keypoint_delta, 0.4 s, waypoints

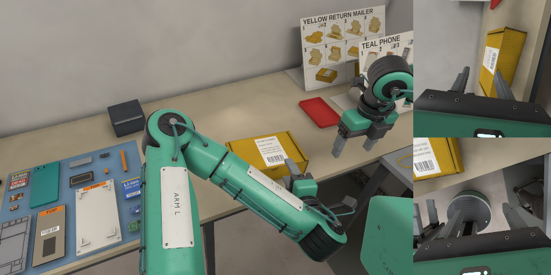R 355 504 457, 0 100 0, 97 0 23, 80. L 200 566 436, -6 21 97, 4 98 -21, 50. Base. Camera 687, -2 70 71, 100 3 0

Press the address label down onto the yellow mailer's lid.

R511500496501501498501500498 L500500500 B500500500
